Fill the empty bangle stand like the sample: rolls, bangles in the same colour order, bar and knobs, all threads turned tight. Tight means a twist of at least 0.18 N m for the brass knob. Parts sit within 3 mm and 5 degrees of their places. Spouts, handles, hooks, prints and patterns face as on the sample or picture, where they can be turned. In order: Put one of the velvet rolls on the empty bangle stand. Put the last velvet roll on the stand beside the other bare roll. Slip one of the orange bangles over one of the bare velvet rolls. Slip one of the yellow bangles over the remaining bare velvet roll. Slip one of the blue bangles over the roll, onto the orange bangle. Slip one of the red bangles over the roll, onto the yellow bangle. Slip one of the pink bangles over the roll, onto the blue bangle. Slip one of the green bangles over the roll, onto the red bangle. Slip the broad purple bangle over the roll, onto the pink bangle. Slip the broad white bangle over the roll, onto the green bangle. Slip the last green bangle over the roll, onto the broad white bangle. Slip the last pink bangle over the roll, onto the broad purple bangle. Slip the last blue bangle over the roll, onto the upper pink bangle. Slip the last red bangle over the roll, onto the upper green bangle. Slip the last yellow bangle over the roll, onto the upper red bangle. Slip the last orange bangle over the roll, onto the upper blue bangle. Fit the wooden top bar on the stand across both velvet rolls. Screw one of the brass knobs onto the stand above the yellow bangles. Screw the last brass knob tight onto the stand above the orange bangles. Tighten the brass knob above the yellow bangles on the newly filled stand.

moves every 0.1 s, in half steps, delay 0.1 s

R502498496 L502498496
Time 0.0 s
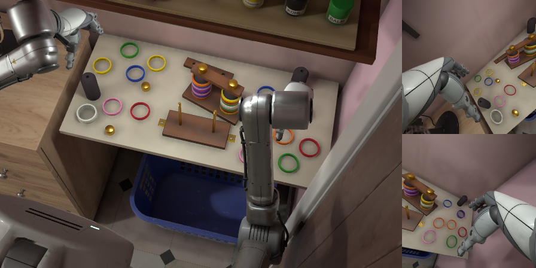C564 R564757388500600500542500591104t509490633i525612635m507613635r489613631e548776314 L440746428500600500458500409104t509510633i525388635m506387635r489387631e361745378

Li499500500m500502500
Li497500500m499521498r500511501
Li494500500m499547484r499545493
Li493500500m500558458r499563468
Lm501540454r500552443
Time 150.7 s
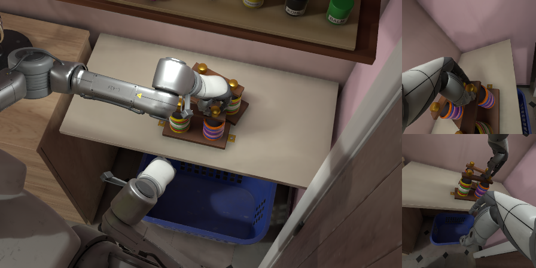C564 R481797361480597516562500578044t512509634i516592635m507547580r489543571e532783274 L523786407502600501406502465009t516467633i516431635m507453570r489455561e410744407

Lt505459480r500499499
L500496500500502500500t503468486i507536483
L500496500500496500500t501489497i502513497
L499496502500490500500t500501500i500499500m500500501r500501500
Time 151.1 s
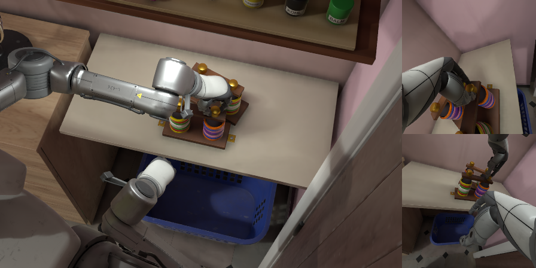C564 R481797361480597516562500578044t512509634i516592635m507547580r489543571e532783275 L523786407502600501407502464010t516467633i516431635m507452568r489454560e410744407

L497498501500486500500
L497498501500482500500i500499500
L498498499500462500500t500500499i500499500
L498498499500442500500t500501500i500497500
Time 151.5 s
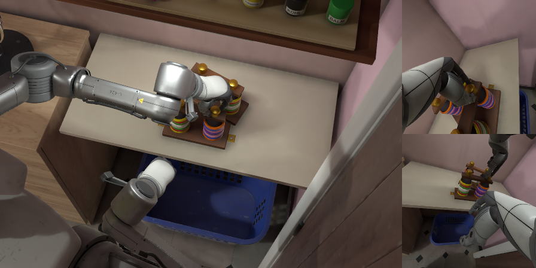C564 R481797361480597516562500578044t512509634i516592635m507547580r489543571e532783275 L523786407502600501413502451013t515470634i516429635m507452569r489455560e411746405

L498498499500432500500t499505500i500495500m500501503r500501504
L499498497500432500500t499505500i500497500m499501506r500501506e550514458
L499498497502444501500t499503500m499500506r500501506
L498496499502460501500m500500507r500501506
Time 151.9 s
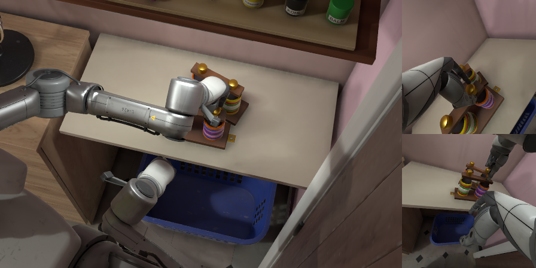C564 R481797361480597516562500578044t512509634i516592635m507547580r489543571e532783275 L523786407502600501445502417020t514475634i516425635m507453573r489456565e420751397

L496498498502478501500t500499501m500500506r500501505
L496498498m500501504
L496498498502498501500m500500502r500500502
hold
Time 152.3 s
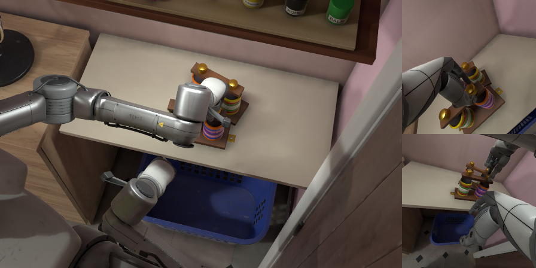C564 R481797361480597516562500578044t512509634i516592635m507547580r489543571e531782275 L523786407501600502457502410019t514474634i516425635m507454579r489457570e424752393

hold
L498498499500492500500t500497500i500502500
L498498499500486500500t501494500i500505500
L498498499500490500500t501494500i500505500
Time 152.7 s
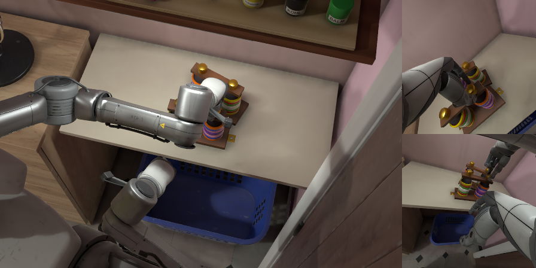C564 R481797361480597516562500578044t512509634i516592635m507547580r489543571e532782274 L523786407501600502461502408017t515472635i516425636m507453580r489457571e425752393

Lt500499500i500505500
Li500505500
Lt500497499i500502499
Lt502479494i503517494m500500499r500500499
L496498498t504463485i506532485m500500497r500500497
L496496498501508498500t507452476i509542477m500500496
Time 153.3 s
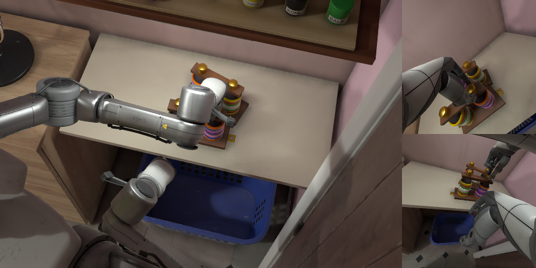C564 R481797361480597516562500578044t512509634i516592635m507547580r489543571e531782274 L523786407500600502464502407011t515470634i517431635m507453580r489457571e426752392

L498496499501518498500t506454477r500500497
L497496501500534500500t506455477m500500497r500500497
L497496501500548500500t506456478m500500497r500500497e463486537
L497496501500552500500t506456477i509543476m500500497r500500497
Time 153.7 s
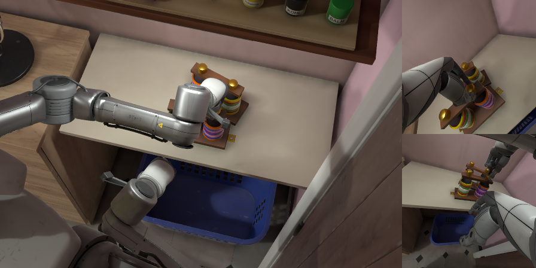C564 R481797361480597516562500578044t512509634i516592635m507547580r489543571e531782274 L523786407501600502452502412009t516467634i516431635m507453576r489457567e423752394

L495496504498548499500t505457478m500500497r500499497
L495496504498538499500t505457478m500500497r500499497
L497496505501528498500t505457478m500500497r500499497
L498496504501516498500t505458479m500500497r500499498
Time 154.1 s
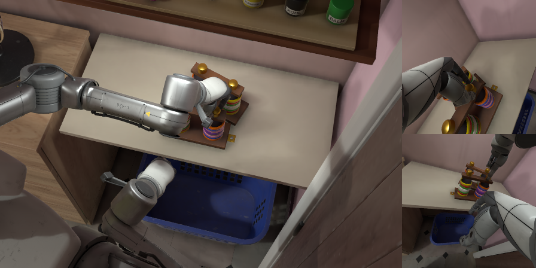C564 R481797361480597516562500578044t512509634i516592635m507547580r489543571e532782274 L523786407501600501427502432008t516466633i516430635m507453572r489456563e416750400

L498496504500508500500t505458478m500499498
Lt505458479m500499498r500498499
Lt505458479
Lt503467486i506534484
